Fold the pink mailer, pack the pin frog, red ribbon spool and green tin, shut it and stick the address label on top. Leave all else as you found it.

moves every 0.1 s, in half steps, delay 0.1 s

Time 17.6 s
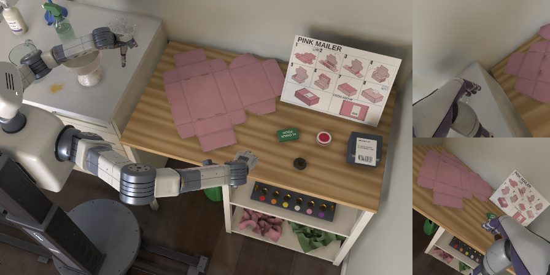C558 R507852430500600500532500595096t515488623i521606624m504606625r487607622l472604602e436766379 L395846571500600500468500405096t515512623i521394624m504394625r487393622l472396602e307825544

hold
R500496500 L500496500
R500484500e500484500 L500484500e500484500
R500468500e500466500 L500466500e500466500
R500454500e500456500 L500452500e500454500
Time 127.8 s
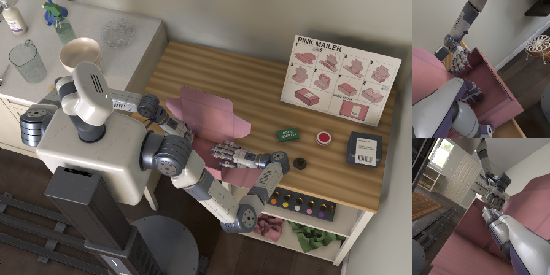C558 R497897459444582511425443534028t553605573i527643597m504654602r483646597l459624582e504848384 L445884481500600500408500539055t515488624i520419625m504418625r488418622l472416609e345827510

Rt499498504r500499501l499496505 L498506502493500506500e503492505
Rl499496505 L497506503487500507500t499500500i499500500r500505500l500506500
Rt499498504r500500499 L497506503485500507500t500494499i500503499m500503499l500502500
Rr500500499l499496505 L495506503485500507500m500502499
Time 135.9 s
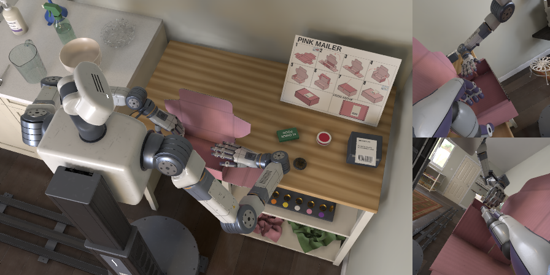C558 R497896459444582513425443533029t555604574i527643597m504654602r482645598l461623585e504848384 L439874480509598482406514532052t516487624i521420625m504420625r487420621l472418609e332825510

Rt504499501 L537496490510468506500
Rt502499501 L539502491510466508500
L541504491510464508500
L539508493508462507500
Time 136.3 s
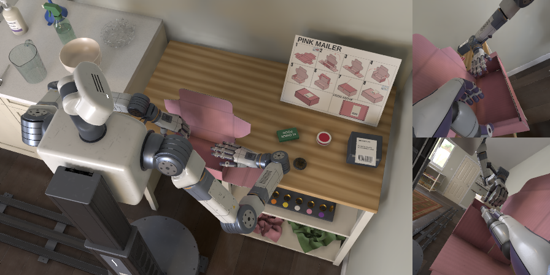C558 R497896459444582513425443533029t556604574i527643597m504654602r482645598l460623585e504848384 L446872479509599494401510509052t515487624i521420625m504420625r487419621l473417609e339831507

Rl499499500 L540514495506462507500
L540526497504464509500
L540536497502466508500
Rt501499501l499500500 L536548496499468506500
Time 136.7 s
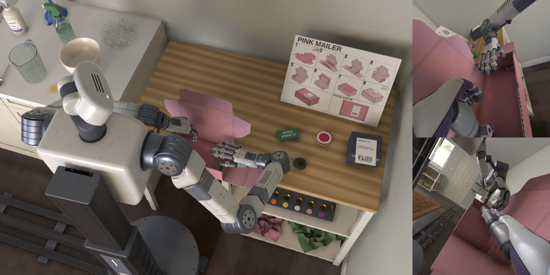C558 R497896459444582512425443533029t556604574i527643597m504654602r482645598l460622585e504848384 L455875478504600500402504482052t515487624i521420625m504420625r487419621l473417609e351839501

Rl499501500 L528556496499472506500
L520566496501482504500e520524469
Rt500499501l500499501 L512570497500490502500e505518476
Rl500499501 L504560501
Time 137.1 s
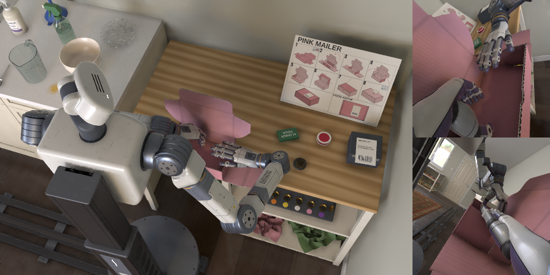C558 R497896459444582512425443533029t556604574i527643597m504654602r482645598l459624584e504848384 L461884477500600499407500463052t515487624i521420625m504420625r487419621l473417609e359846494

R500506500t500500501l500499501 L502544500
R500496500t500500501l500499501 L500530500
R502486500 L498524498500500500500
R508474492500504500500t501500500l501500501
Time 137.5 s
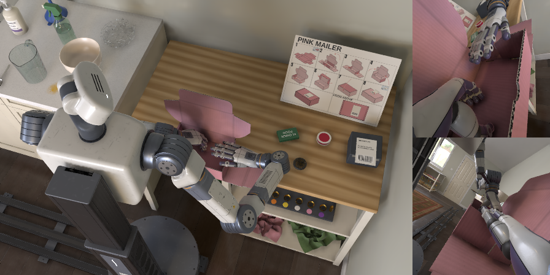C558 R497896459444582512425443533029t555604575i527643597m504654602r482645598l459623585e504848384 L462895477500600500408500461051t515487624i521421625m504421625r487419621l473417609e359848491

R520468477500512500500t502500499l501501500 Lt500499501i500498501
R536476451502522502500t499501499 Lm500498501
R551484427504530501500l500501499 L496524499
R557490418506536501500t499500500l499501498 Lt500499501i501497501m500498501
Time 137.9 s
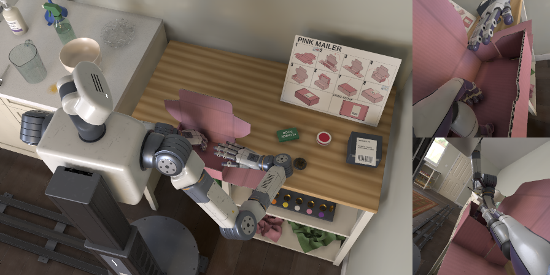C558 R501890453445582518428443539029t557604574i527643597m504654602r482645598l460623585e503845376 L462895477501600500408500461051t515487624i520421625m504421625r487419621l473417609e359848490

R559492417506538501500t499500500
R557498418504536501500t501500500 L496526501i501496501m500498501
R555506418504534499500l500501499
R552520419504536499500
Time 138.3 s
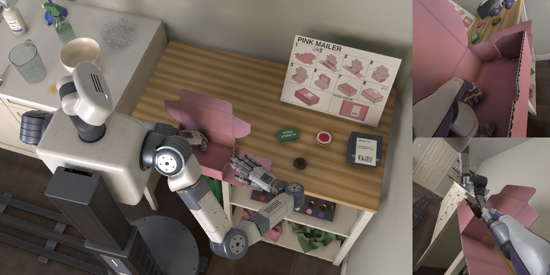C558 R514888436452580536441441555029t555604574i527643597m504654602r482645598l460622586e495841361 L462895477501600500408500461051t515487625i520421626m504420625r487419621l473417609e359848491

R550536421504536501500 Li502495500m500497501
R545552426504534501500l500502498
R542564431504532499500e488506501 Li502495500
R539572436504532499500
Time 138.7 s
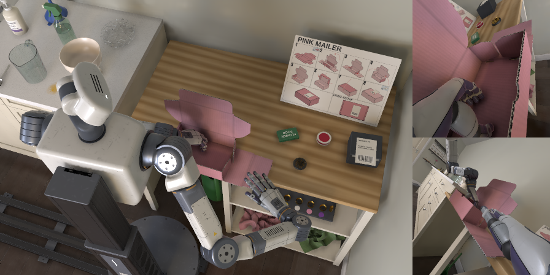C558 R525894419464579550457438566029t556604574i527643597m504654602r482645598l460623585e487841356 L462895477501600500408500461052t515487625i522420626m504420625r487419621l473417609e359848490

R533572447502528500500 Lt501499500i500497500
R517572476502518500500
R505568503500508500500 L496526501
R501542512
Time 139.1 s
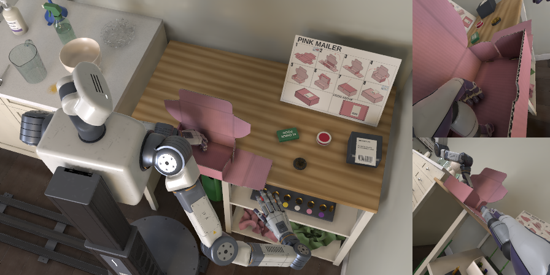C558 R531907408474577558470436571029t556604574i527643597m504654602r482645598l460624585e488844360 L462895477500600500408500461052t515487624i522419626m504420625r487419621l473417609e359848490

R502516508 Li499498500m501496501
hold
hold
Lt502498501
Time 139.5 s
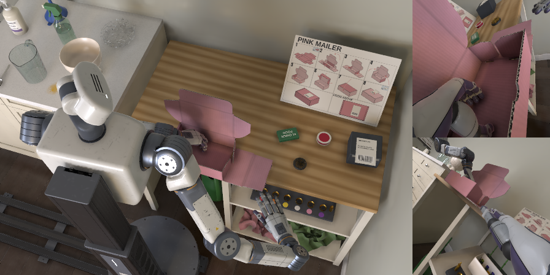C558 R531914409475577559472436572029t556604574i527643597m504654602r482645598l460624585e490846364 L462895477500600500408500461053t514487624i522419625m504420625r487419621l473417609e359848490

Rt510492504i499495505m500498502 Li499499500
Rt522468521i498488512m500487512r501495505l500500501
Rt514438538i496473521m500472518r503484514l503494507
Rt479415545i496473519m500468517r504470520l507489512
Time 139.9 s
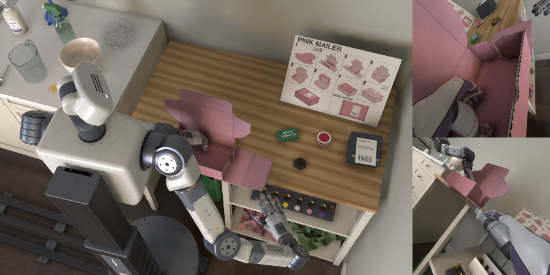C558 R531914409475577559472436572039t573586586i525635606m504645610r483642601l460623585e490846364 L462895477500600500408500461053t514487625i521418625m504420625r487419621l473417609e359848491

Rt441415530i497482512m500469511r504471516l510485514 Li499500500
Rt450449512i498487506m500480505r502480509l508489509
Rt472472498r501491504 Li500501500
Rt489489497l502496503 Lt503498500
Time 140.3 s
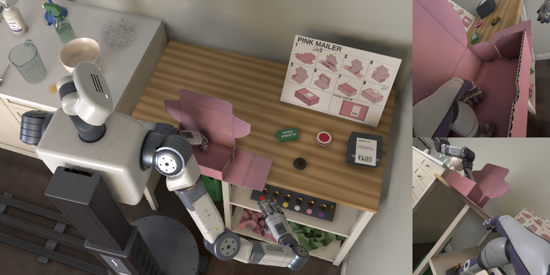C558 R531914409475577559472436572096t528498626i521610622m504610625r487611620l470608599e490846364 L462895477500600500408500461053t514487625i520418625m504420625r487419621l473417609e359848491

R501502506t493494498
R495502526r500499500
R488502546500498500500 Li500502500
R485500551 Lt503498500
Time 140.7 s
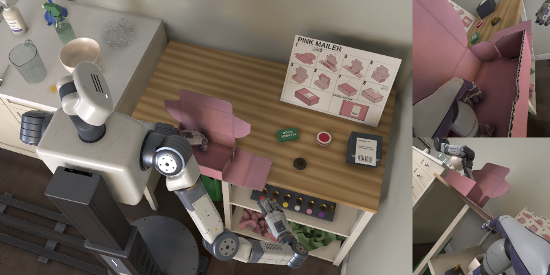C558 R530914411475577559472436572096t516488623i521602626m504607625r487607622l472604602e489846364 L462895477500600500408500461053t515487625i521419625m504420625r487419621l473417609e359848491

R487498542500498500500 Lm499496502
R497484525500494500500 Lt503497500
R505470513500490500500
R510460508500486500500e519482485 Li500502500
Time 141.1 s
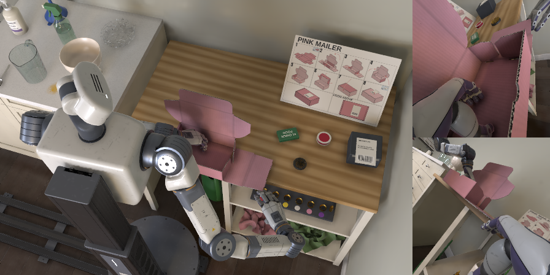C558 R528912420473577557468437571096t515488623i521602626m505606625r488607622l472604602e486848364 L462895477500600500408500461053t515487624i521419625m504420625r487419621l473417609e359848491

R512460508500486502500
R510476506m498501500
R505494503 Lm500495501
R502500502
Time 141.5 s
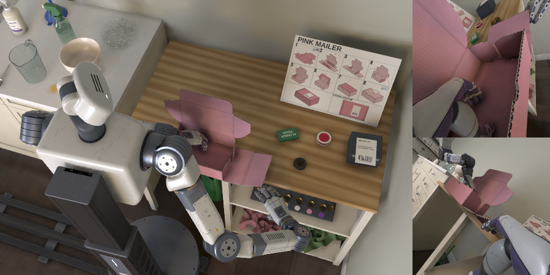C558 R529905421469577555463436568096t515488623i521602626m505606625r488607622l472604602e489845362 L462895477501600500408501461052t514487624i521420625m504420625r487419621l473417609e359848491

Lt504496500
Li501502501
hold
Rm499502500 Lm499495502
Li500502500
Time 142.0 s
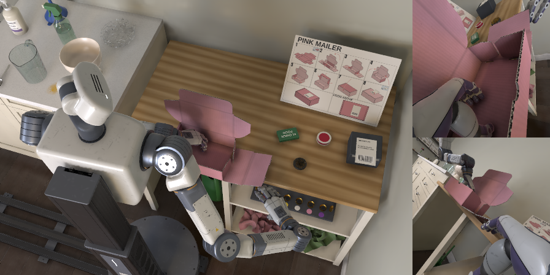C558 R529905421469577556464436568096t515488623i521602626m504606625r488607622l472604602e489845362 L462895477501600500408501461053t515487624i521420626m504419625r487419621l473417609e359848491

hold
Lm499497502
Lt504496501m500497501
hold
R503498503498498500500t500511502i500497500m500494500r500494500l500496502 Lt504495501
R503476514498488498500t500518502i500491500m500488500r500488500l500491505
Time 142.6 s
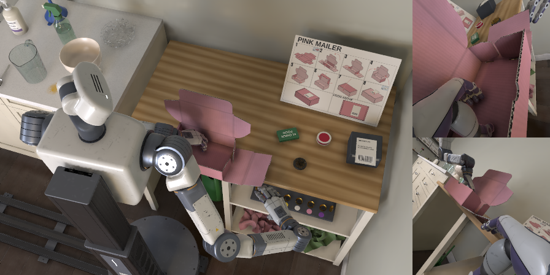C558 R529905421469577556464436568096t515488623i521601626m504607626r488606622l472604602e489845362 L462895477501600500408501461053t515487625i521420626m504419626r487419621l473417609e359848491

R501452524498478498500m500489499r500489500 Li500501499
R498440529496474499500t499512500i501494499m500489500r500489500l500494503 Lm500498501
R497440531496472499500t499509500i501493499m500488500r500489500l500492503
R493444532498472500500t500506500i500490500m500489500r500489500l500490502 Li500499500
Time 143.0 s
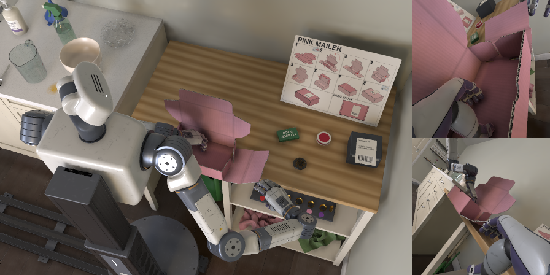C558 R528894425462579548452438563068t515507625i521591626m504590626r488591622l472594607e493842361 L462895477500600500408500461052t515487625i521421625m504419625r487419621l473417609e359848491

R487448536498472500500t500504500m500495500r500496500 Lt504495500
R482452539498472500500i500496500m500499500r500496500l500496500 Lm500499501
R477454542500474502500t500503500i500500499m500499500r500498500e529486510
R473460543500476502500t501509499i500497499m500498499
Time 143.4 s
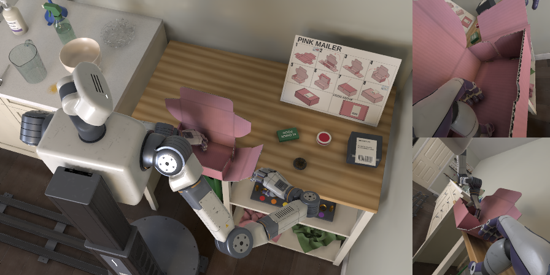C558 R525883432453579538440439552054t515512625i521582626m504581625r488583622l472585609e499839363 L462895477500600500408500461052t515487625i521421625m504419625r487419621l473417609e359848491

R471464543500476502500t500499500i500499500m500501500e531484511 Lt504495499
R469470544501476504500t500497500e536480513
R465474545503478503500m500503500e528488516 Lm500500501
R461482546503482503500m500503500e517500521 Li500499501
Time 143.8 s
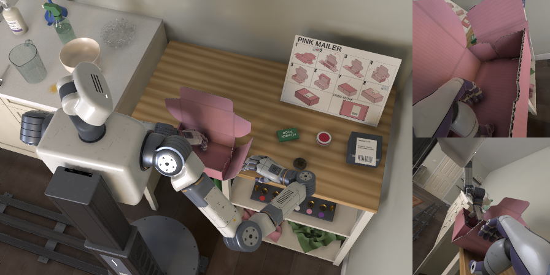C558 R517875441445578530433438540052t515513624i521581625m504580625r488582622l472584609e506835365 L462895477500600500408500461053t515487624i521421625m504419625r487419621l473417609e359848491

R459490544501486504500
R457498545501488504500
R457504545501490504500 Li500498500
R455512545503494505500 Lm499501501
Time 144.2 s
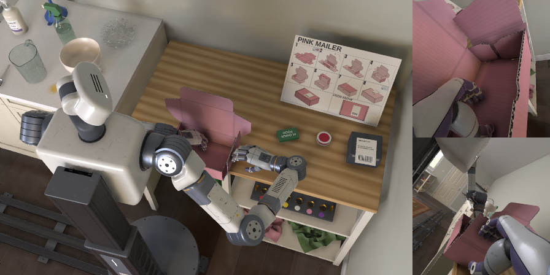C558 R507873450441577524430436532053t515512624i521581625m504582625r488582622l472584609e509837370 L462895477501600500408501461053t515487624i521421626m504419625r487419621l473417609e359848490

R453518545503496503500 Lt504494501
R456518541500498502500i500501500
R461514537500498500500m500500501 Li500498500
R470510529497500495500i500504500 Lm500501501
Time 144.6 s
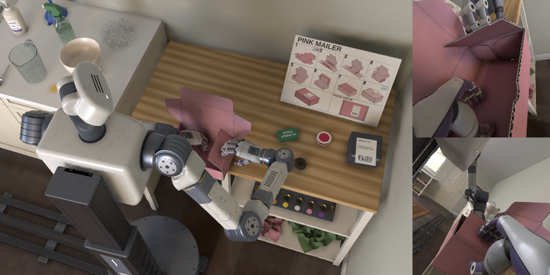C558 R497876458438575523431434528053t515512624i521579625m504582625r488582622l472584609e507842375 L462895477500600500408500461053t515487624i521419625m503419625r487419621l473417609e359848491

R480506521495500489500
R486508511494500483500i500501500 Lt504493500
R490510508491500477500i500499500e514482489 Li500501500m500501501
R491510506488500474500
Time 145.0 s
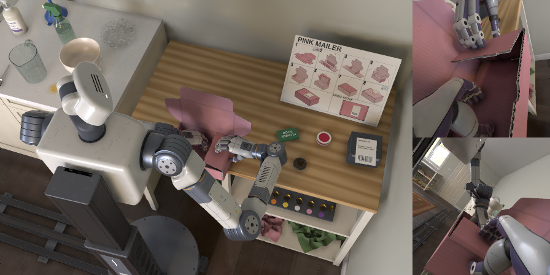C558 R493877462444580521426440530054t515512624i521582625m504581626r488582622l472584609e506842376 L462895477500600500408500461053t515487625i521419625m504419625r487419621l473417609e359848491

R493510506488500472500m499500500
R493512506490500472500 Lm501502501
R493514506490500472500
R493514506488500472500
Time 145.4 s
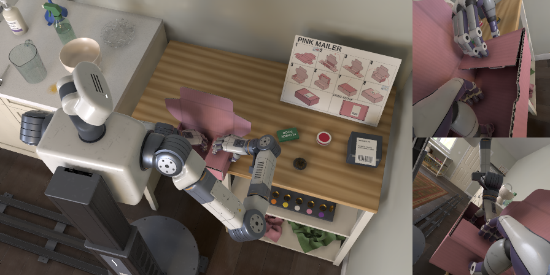C558 R492879462462591514415459534054t515512624i521581625m504581625r488582622l472584609e510838374 L462895477500600500408500461053t515487625i521419625m504419625r487419621l473417609e359848491

R495516505488500472500
R495518505490500472500 Lm500502501
R495518505490500474500t500501500m501500500 Lt504492500
R497518505488498474500
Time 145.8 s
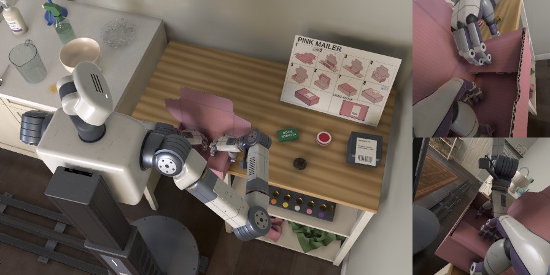C558 R491883463485599505408484536055t515512624i521581625m503582625r488582622l472584609e514835375 L462895477500600500408500461053t515487625i521419625m504419625r487419621l473417609e359848491

R497518503488498474500
R498514502494500483500 Lm500503501
hold
Rt500502500 Lt503492499
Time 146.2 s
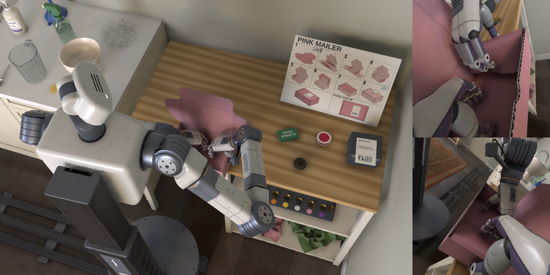C558 R490885463500600499407500536055t515511624i521581625m504582625r488582622l472584609e517833377 L462895477500600500408500461053t515487625i521419625m504419625r487419621l473417609e359848491

hold
R502504502498500500500t500501500i500495500r500495500l500495500
R504506499493500504500
R507506496487500505500t501500500i500499500r500495500l500495500
R509506496483500506500t501508500i500498500m500498500 Lt503491500
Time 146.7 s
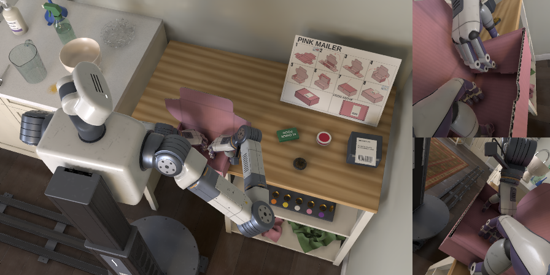C558 R490885463500600498407500536054t515512624i521580625m504582625r488579622l472581609e517833378 L462895477501600500408501461053t515487624i521420625m504419625r487419621l473417609e359848491

R509506496483500508500i500497500
R509508496485500507500t500508500i500496500m500497500l501498500 Lm500504501
R507508496485500505500t500506499i500496499m500496499r500498499l501496500
R507508496483500506500t500506499i500495499m500496499l500496500
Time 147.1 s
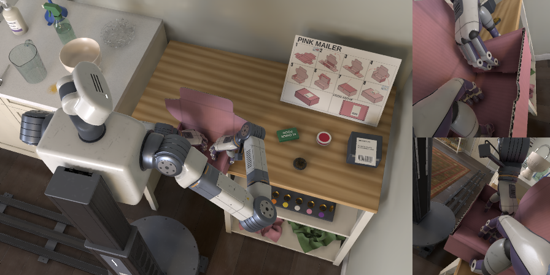C558 R491886461494599486407500536045t515518625i521577625m504580625r487578622l472578609e519833382 L462895477501600500408501461053t515487624i521420625m504419625r487419621l473417609e359848491

R509508496483500508500m500496500l500496500
R509510496484500510500i500497500m500496500r500498500 Lt503490500m500504500
R509512496484502510500t500503500i500497500r500499500l500498500
R512512497482502510500t500503500i500497500m500497500l500498500
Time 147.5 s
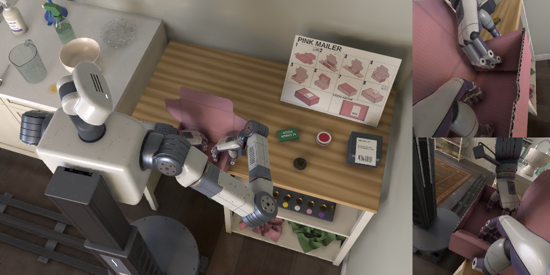C558 R492887459489596474407499536036t515523624i521573625m504577625r487577621l473573609e520834386 L462895477501600500408501461053t515487624i521420625m504419625r487419621l473417609e359848491

R512514497482502510500t500503500i500497500m500497500l500498500
R512514499484502510500t500503500i500497500m500497500l500499500
Rt500503500i500496500m500496500
R504506501497500503500t500504499i500496500m500496500r500499500 Lm500505500
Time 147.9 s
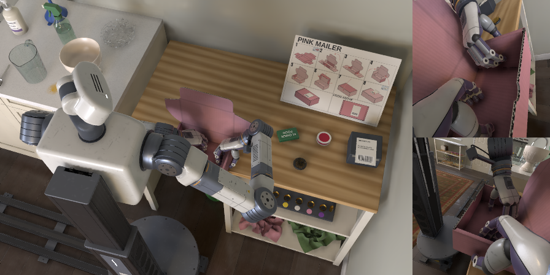C558 R494889458481591463408497538030t515527624i521570625m504573625r487576621l473572609e520836391 L462895477500600500408500461053t515487625i521420625m504419625r487419621l473417609e359848491

Rt500506499i500495500m500496500
Rt500506498i500494499m500496499
R502502502t500506499i500493499m500495499r500499500 L502502502500500500500t503490499
Rt501507498i500493498m500495499l500499500
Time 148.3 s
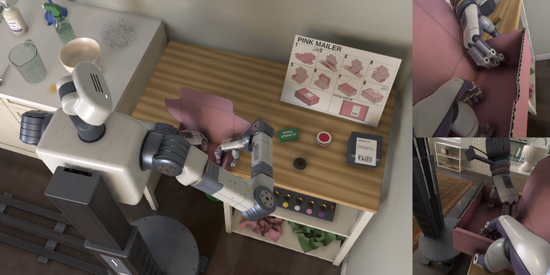C558 R494890458480590462408496538023t515531623i521568625m504571625r487576621l473572609e520836392 L462895477500600500408500461052t515487625i521419625m504419625r487419621l473417609e359848491

Rt501508498i499493498m500495499r500499500 Lt500498499
R502502500t501510497i499493498m500495499r500498500 Lt498507500m500498500
Rt501511497i499492498l500499500 Lt498508500m500497500
Rt501512496r500498500 Lm500497500
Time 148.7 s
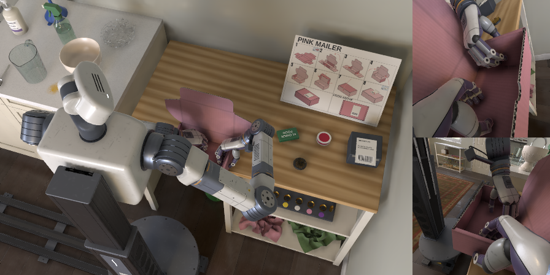C558 R494890458480590461408496538021t516531623i521566625m504569625r487575621l473571609e520836392 L463895477500600500408500461042t517479624i521420625m504423625r487419621l473417609e359848491

R502502500t501513496i500491498m500494499r500498500 Lt499503500m500497500
R503502497498500502500t501514496i500490498l500499500
R503500497t501515495m500493498r500498500 Lt499501501m500498501
R503500497498502500500t502517495i499489497m500493498r500498500
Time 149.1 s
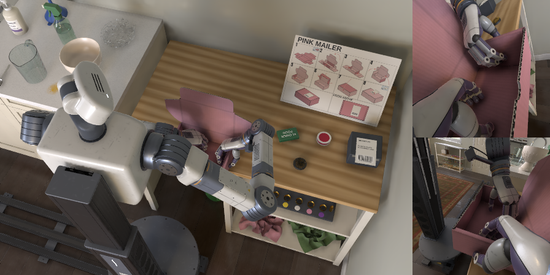C558 R494890458479590461408495538020t515532623i521566625m504569625r487572621l473571609e520836392 L462895477500600500408500461051t515486624i521419625m504420625r487419621l473417609e359848490

R502498498498502500500t502518494i499488497m500492498r500498500l500499500
R502494498498500500500t502519493i500487496r500497500
R500494500t503521492i500486496m500491497
hold
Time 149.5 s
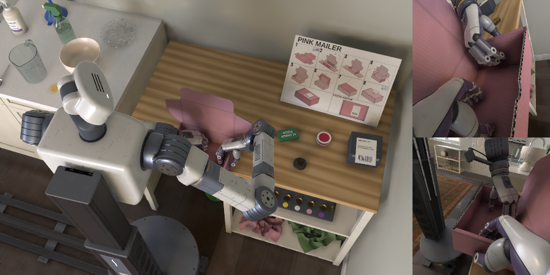C558 R495889458478589460408495539019t515533623i521565625m504568626r487571621l473570609e520836392 L462895477501600500408500461052t515486625i521420625m504419626r487419621l473417609e359848490

Rt503523491i499485495m501491497r500497499l500498500 Lm499500500
Rt503525490i499485495m501490497r500497499
hold
R500506502t503527489i499484495l500498500
